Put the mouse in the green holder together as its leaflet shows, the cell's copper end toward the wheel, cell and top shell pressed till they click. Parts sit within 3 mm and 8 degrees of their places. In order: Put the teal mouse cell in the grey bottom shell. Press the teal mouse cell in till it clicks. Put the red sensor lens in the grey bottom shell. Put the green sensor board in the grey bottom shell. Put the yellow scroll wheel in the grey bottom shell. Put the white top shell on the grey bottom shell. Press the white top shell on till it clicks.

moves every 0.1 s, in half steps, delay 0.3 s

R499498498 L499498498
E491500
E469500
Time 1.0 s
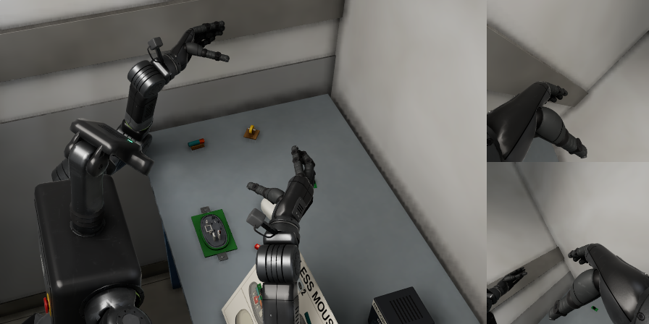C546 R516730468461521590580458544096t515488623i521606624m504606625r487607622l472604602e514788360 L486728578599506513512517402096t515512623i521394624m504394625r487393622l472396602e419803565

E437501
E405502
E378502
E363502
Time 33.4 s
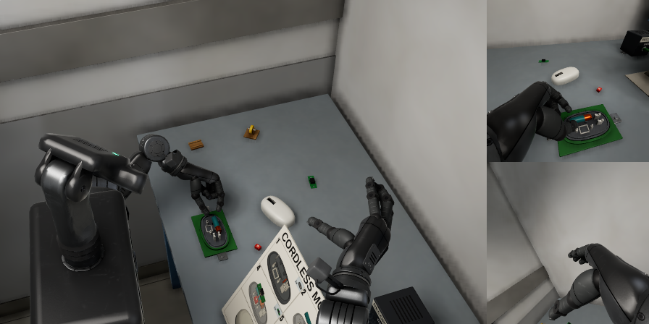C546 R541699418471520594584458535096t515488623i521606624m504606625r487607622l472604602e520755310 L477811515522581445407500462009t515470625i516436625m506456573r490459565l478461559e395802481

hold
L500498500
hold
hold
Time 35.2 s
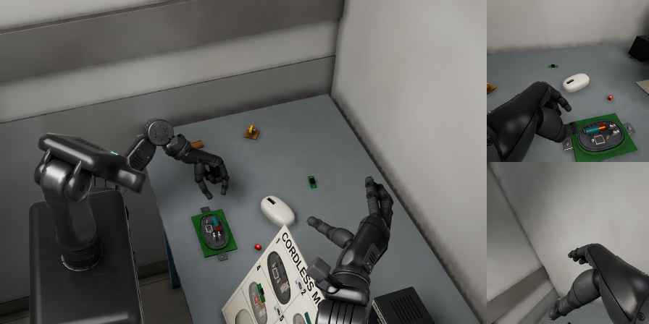C546 R541699419471520594584458535096t515488623i521606624m504606625r487607622l472604602e520755310 L483806520523581446409499459012t515473625i516434625m506456575r490460566l479461560e399801488

L581482465505478502500e556516490
L544498447505476502500
L503512435505474502500
L463526431504478500500
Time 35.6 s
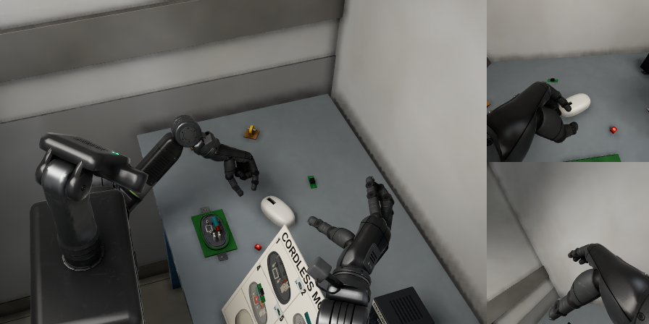C546 R542699419471520594584458535096t515488623i521606624m504606625r487607622l472604602e520755310 L504800517529582451414500449013t515473625i516434625m506456575r490460566l479461560e412801493

L444532439504482500500
L447530456503488501500
L464522472500492500500e448496453
L482514487e465494482
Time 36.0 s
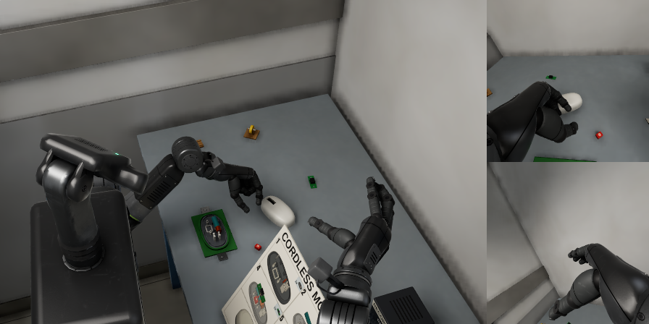C546 R542699418471520594584458535096t515488623i521606624m504606625r487607622l472604602e520755310 L503804505535584459423501436013t515473625i516434625m506456575r490460566l479461560e411806482

hold
hold
hold
hold
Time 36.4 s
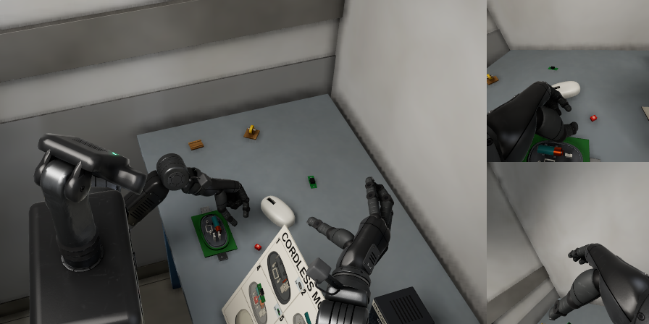C546 R541699418471520594584458535096t515488623i521606624m504606625r487607622l472604602e520755310 L497808500537584461427501432013t515473625i516434625m506456575r490460566l479461560e400806471

hold
hold
L500498500
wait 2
L506504494502498499500e497500499
L513510486502494499500e495498496
L525520475501490502500e499502489
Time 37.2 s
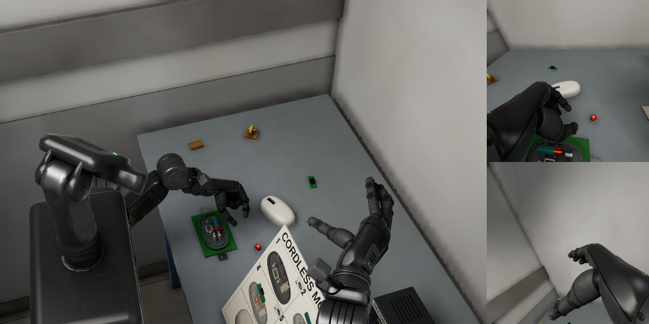C546 R541699418471520594584458535096t515488623i521606624m504606625r487607622l472604602e520755310 L497808500537584461426501432013t515473625i516434625m506456575r490460566l479461560e400806471

L534526466500488500500e506504485
L538532461500486500500e503504489
L537534464500486500500e500500496
L529532473500488500500e500500496
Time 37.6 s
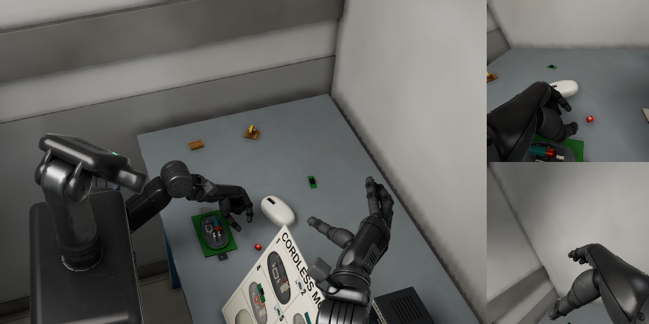C546 R541699418471520594584458535096t515488623i521606624m504606625r487607622l472604602e520755310 L501812496539585464431502428013t515473625i516434625m506456575r490460566l479461560e400807470

L517528484e496500497
L507526492e489496506
L501522497e486494512
L498516501e489494508
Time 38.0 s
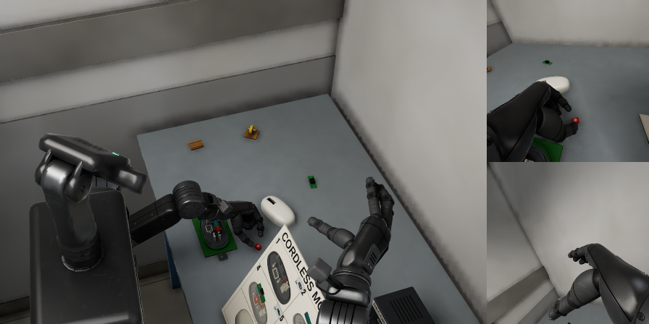C546 R541699418471520594584458535096t515488623i521606624m504606625r487607622l472604602e520755310 L507818490542585467436502423013t515473625i516434625m506456575r490460566l479461560e400807469

L500510500e495498503
Le497498499
L500502500
hold
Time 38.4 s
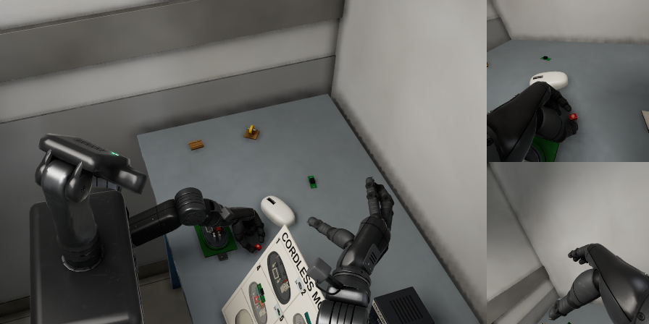C546 R541699418471520594584458535096t515488623i521606624m504606625r487607622l472604602e520755310 L507822490542585467436501423013t515473625i516434625m506456575r490460566l479461560e398806470

hold
L501500502t500494500i500505500
hold
L501498502t499494500i500505500
Lt499495500i500505500
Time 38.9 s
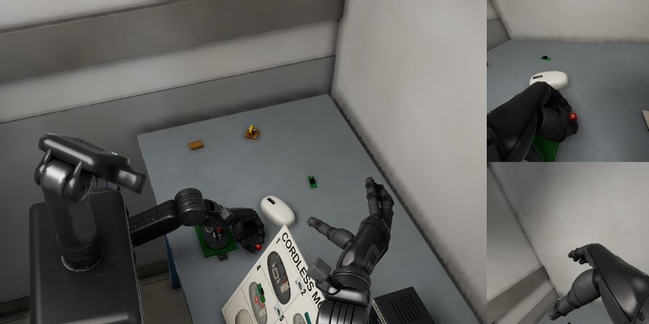C546 R541699418471520594584458535096t515488623i521606624m504606625r487607622l472604602e520755310 L507822490542585467436502423012t516472624i516434625m506456575r490460566l479461560e398806470

Lt499495500i500505500
Lt500495500i501506500
Lt500497499i501503499m500500499
Lt500496498i501504498m500500498r500499498l500500498
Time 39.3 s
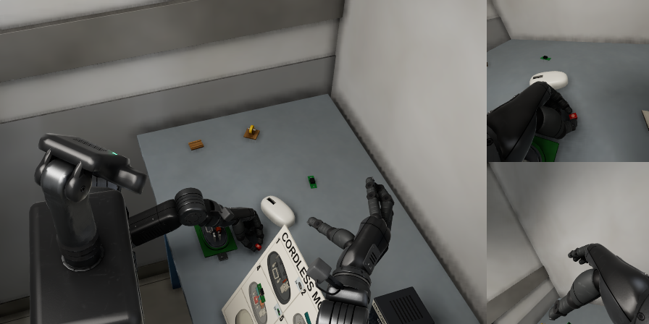C546 R541699418471520594584458535096t515488623i521606624m504606625r487607622l472604602e520755310 L507822490542585467436501423003t515466625i516440626m506456575r490460566l479461560e398806470

Lm500500497
Lm500500497r500500497l500500498
Lt500497499i500503499r500500498l500500498
hold
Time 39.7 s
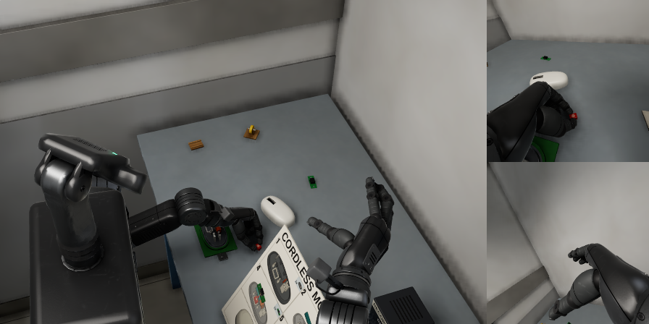C546 R541699418471520594584458535096t515488623i521606624m504606625r487607622l472604602e520755310 L507822490542585467436502423001t515465625i516442626m507456574r490460565l479461559e398806470

hold
L500492500
L500482500
L504462503
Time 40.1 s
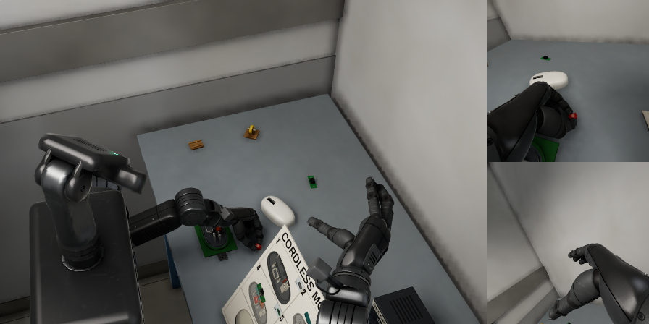C546 R541699418471520594584458535096t515488623i521606624m504606625r487607622l472604602e520755310 L507822490542585467436502423001t515465624i516442625m507456571r490460562l478461556e398806470

L511446508503502501500
L527434520507510501500
L539432531510516501500
L542438543515522503500
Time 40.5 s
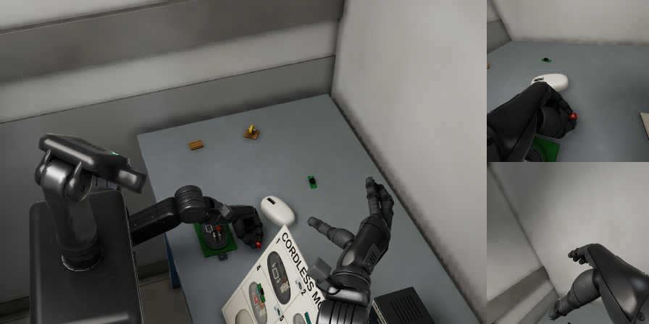C546 R541699418471520594584458535096t515488623i521606624m504606625r487607622l472604602e520755310 L507818490542585467436502423001t515465624i516442625m507456571r490460562l478461556e399806471

L529450550518528504500
L494466544519530501500
L458482532518530499500
L423498517518526499500
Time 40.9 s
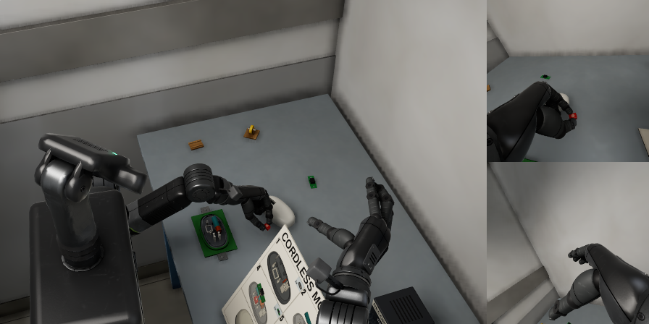C546 R542699418471520594584458535096t515488623i521606624m504606625r487607622l472604602e520755310 L515804497537588470427507432001t515465624i516442625m507456571r490460562l478461556e412803490

L400508509517524498500
L391518500512520498500
L392522497511516499500
L400530495511514499500
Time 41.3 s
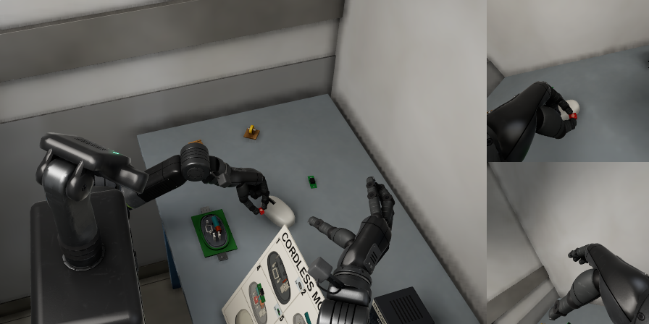C546 R542699419471520594584458535096t515488623i521606624m504606625r487607622l472604602e520755310 L507802503531591474416514447001t515465624i516442625m507456571r490460562l478461556e402797496

L411536496509512500500
L437540498504508500500
L462540498502506499500t501496499m500500499
L484532500
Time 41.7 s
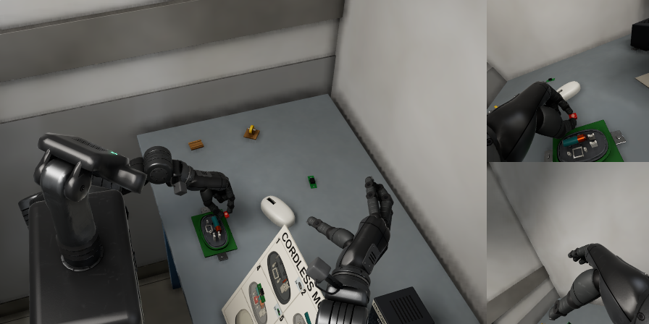C546 R541699418471520594584458535096t515488623i521606624m504606625r487607622l472604602e520755310 L485806503530593479411519459001t515465624i516442625m507456571r490460562l478461556e376787487

L496520500
L502508499
hold
hold
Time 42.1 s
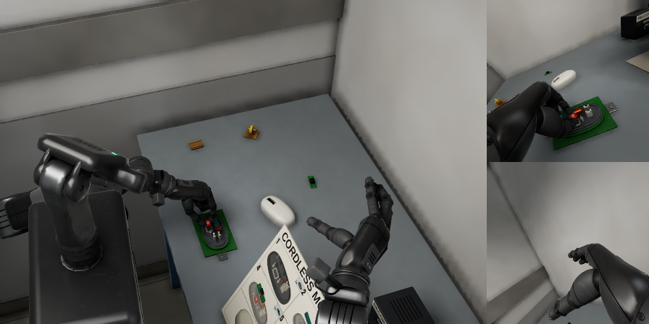C546 R541699418471520594584458535096t515488623i521606624m504606625r487607622l472604602e520755310 L475814503529593480409521464001t515465624i516442625m507456570r490460562l478461556e366781480

L503502501501498502500
L503504501
L501508502
L502512504500498500500
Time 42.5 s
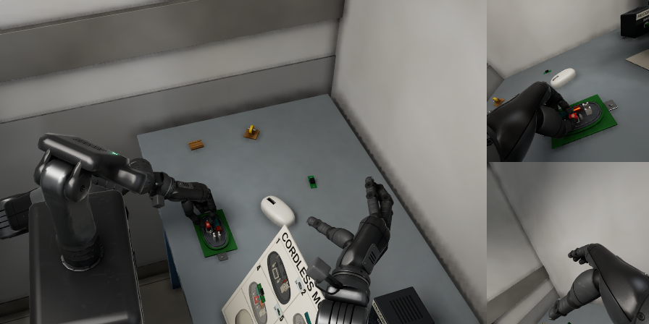C546 R541699418471520594584458535096t515488623i521606624m504606625r487607622l472604602e520755310 L475815503529594480409520464001t515465624i516442625m507456570r490460562l478461556e366782480

L501512502
L502508499
L500506496
L500504496
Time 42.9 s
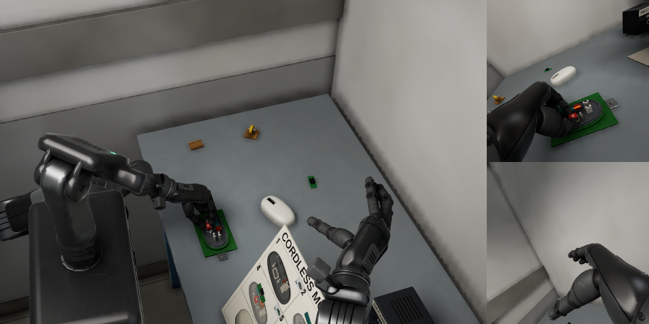C546 R541699418471520594584458535096t515488623i521606624m504606625r487607622l472604602e520755310 L475817503529594480409520463001t515465624i516442625m507456570r490460562l478461556e366782479

L500502496
L500502496
hold
hold
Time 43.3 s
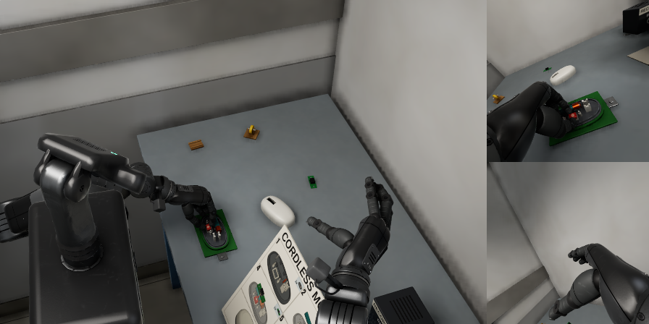C546 R541699418471520594584458535096t515488623i521606624m504606625r487607622l472604602e520755310 L475818503529594481410521463000t515464624i516441626m507456570r490460562l478461556e366783478

hold
Lt501499500
Li500502500
Lt500501500i500499500
hold
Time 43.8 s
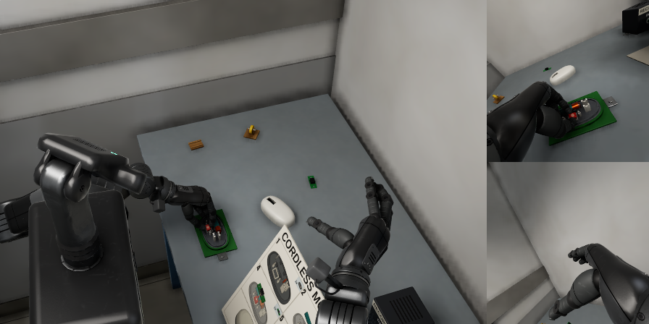C546 R541699418471520594584458535096t515488623i521606624m504606625r487607622l472604602e520755310 L475818502529594481409521463000t515464624i516441626m507456570r490460562l478461556e366782478

Lt500502500i500498500
Lt500503500
hold
hold
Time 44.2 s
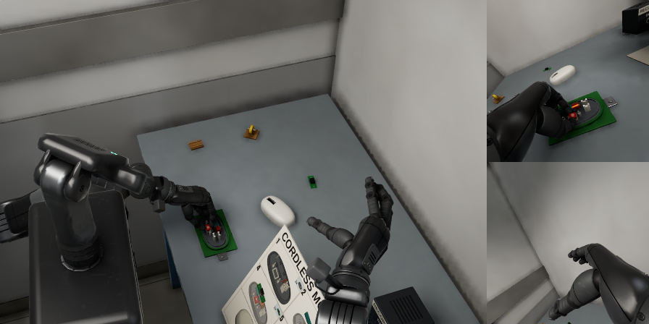C546 R541699418471520594584458535096t515488623i521606624m504606625r487607622l472604602e520755310 L475818502529594481409521463001t515464624i516439626m507456570r490460562l478461556e366782478

Lt500504501
L502498499
L502494499t500504501
L502486499t500504501
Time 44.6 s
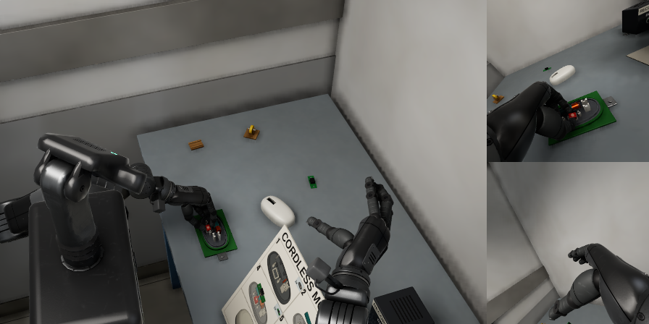C546 R541699418471520594584458535096t515488623i521606624m504606625r487607622l472604602e520755310 L475818502529594481409520463002t515464623i516439626m507456570r490460562l478461556e366782478

L501476502t500501500m500500502r500500502l500500502
L497464506e498494508
L490456515m500500502r500500502
L480452527m500500502r500500502l501500501
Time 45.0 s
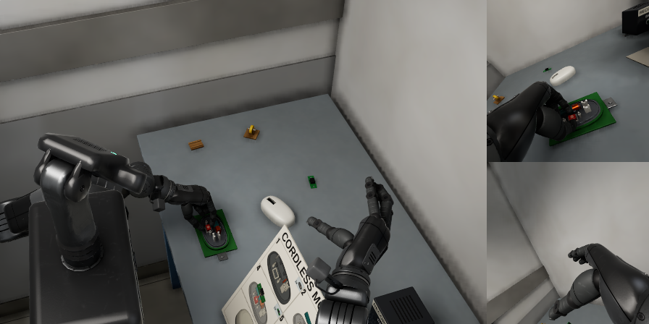C546 R541699418471520594584458535096t515488623i521606624m504606625r487607622l472604602e520755310 L475816502529594480409520463006t515468624i516439626m507456570r490460562l478461556e366782478

L472450540i500500499l501500501
L472458540m500500502e485476510
L478470530l500500501e499502494
L488484516e505514488
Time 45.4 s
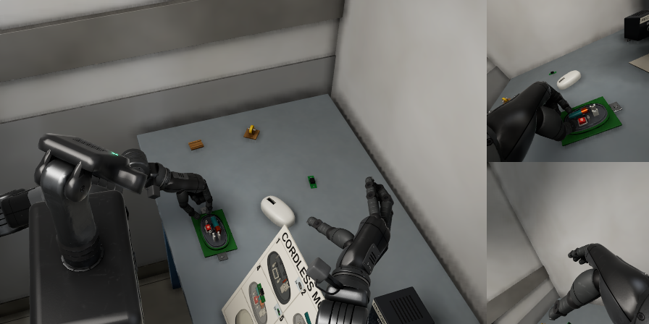C546 R541699418471520594584458535096t515488623i521606624m504606625r487607622l472604602e520755310 L472808506529594481409520463006t515468624i516438626m507456573r490460565l479461559e364779481

hold
hold
hold
hold
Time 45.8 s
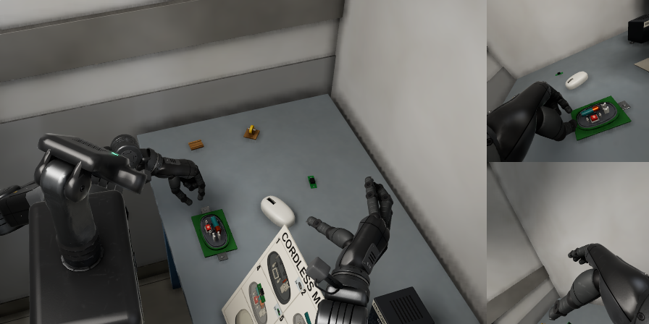C546 R541699418471520594584458535096t515488623i521606624m504606625r487607622l472604602e520755310 L467802511529594480409521463006t515468624i516439625m507456574r490460566l479461560e363778481

L508508498496500505500
L517520493494502510500t500496500i500503500
L527538488489506517500
L534550484486508521500t500496500i500503500
L533550485488506520500m500500499
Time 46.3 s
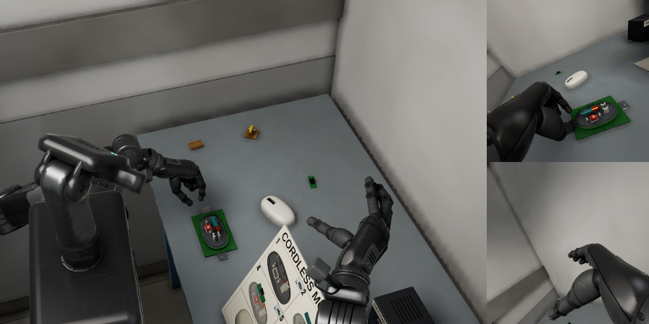C546 R541699418471520594584458535096t515488623i521606624m504606625r487607622l472604602e520755310 L469804511526594478409517463005t515467624i516439625m507456574r490460566l479461560e364778483

L525542487491504516500t500497499i500503499m500500497r500500498l500500498
L514528492t500501500i500499500m499500500r500500501l501500500
L506518494497502504500t500498499i500503499m500500499r500500499l500500499
L503512496i500502500m500500498r500500498l500500498
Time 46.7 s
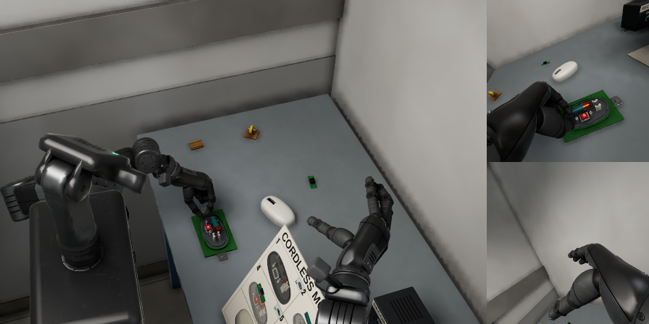C546 R541699419471520594584458535096t515488623i521606624m504606625r487607622l472604602e520755310 L474814508512594469406501466000t515463624i516442625m507456573r490460565l479461559e371779494

L502508495m500500497r500500497
L503504494m500500497r500500497l500499498
L504500491t500499500m500500498r500499498l500499498
L504498491m500500498
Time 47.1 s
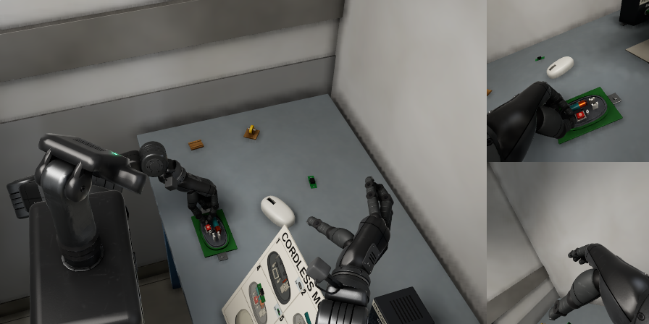C546 R541699418471520594584458535096t515488623i521606624m504606625r487607622l472604602e520755310 L475817507511594468406499467000t515462623i516445625m506456571r490460563l478461557e372780494

L504496491r500499499
L503492494t500499500
L501488497501500497500t500502501i500498501m500500506r500501505l501501504
L500488500t500500501i500501500m500501505r500501504
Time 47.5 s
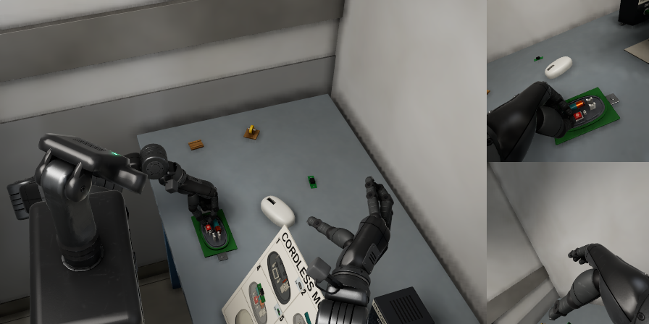C546 R541699418471520594584458535096t515488623i521606624m504606625r487607622l472604602e520755310 L475818505511594468406499467000t515461623i516445625m506456569r490459561l478460555e372781494

Lt500503501i500498501m500500504r500501504
hold
Li500497500
L502494499t500507500i499493500
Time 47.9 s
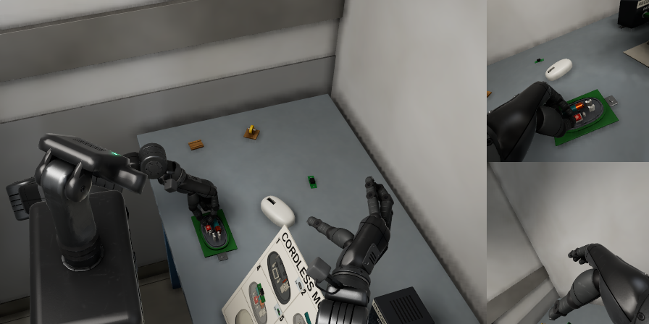C546 R541699418471520594584458535096t515488623i521606624m504606625r487607622l472604602e520755310 L475816505512594468406501467000t515462624i516445625m506457573r490460565l479461559e372780493

L502488499t500510500i499490500
L510476506
L521466518
L539460534
L552460547
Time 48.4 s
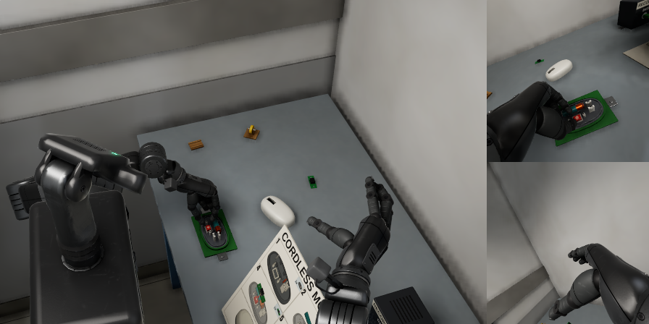C546 R541699418471520594584458535096t515488623i521606624m504606625r487607622l472604602e520755310 L475814505512594468406501467010t515471624i516436625m506456574r490460566l479461559e372780495

L553466544
L540476533
L523486517
hold
